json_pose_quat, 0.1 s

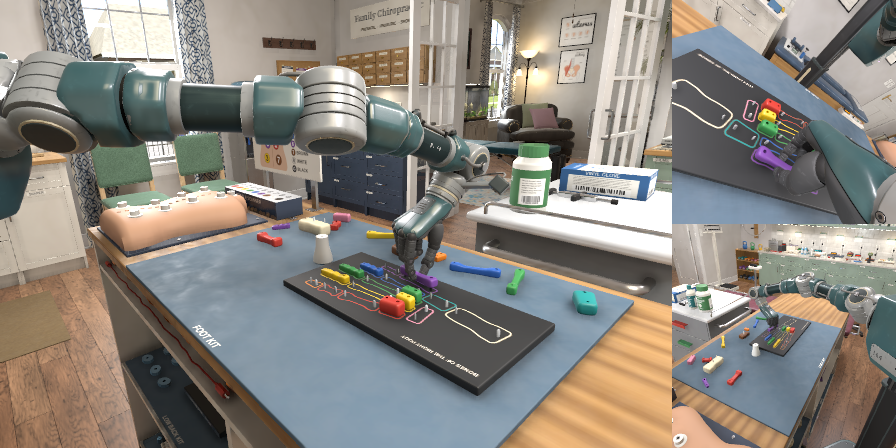R 215 -656 47, -2 4 -100, -50 87 4, 1, tips 15 36 124, 16 59 125, 7 45 63, -10 43 56, -22 41 51. Base. Camera -478 -523 362, 95 2 -30, 1 -100 -4
{"arm": {"position": [0.215, -0.656, 0.047], "rotation": [0.003, 0.259, -0.966, -0.021], "gripper": 0.001, "thumb": [0.015, 0.036, 0.124], "index": [0.016, 0.059, 0.125], "middle": [0.007, 0.045, 0.063], "ring": [-0.010, 0.043, 0.056], "little": [-0.022, 0.041, 0.051]}, "base": [0.000, 0.000, 0.000]}

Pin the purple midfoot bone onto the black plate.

{"arm": {"position": [0.215, -0.656, 0.042], "gripper": 0.000, "thumb": [0.016, 0.048, 0.120], "index": [0.017, 0.046, 0.121], "ring": [-0.010, 0.044, 0.056], "little": [-0.021, 0.041, 0.051]}}
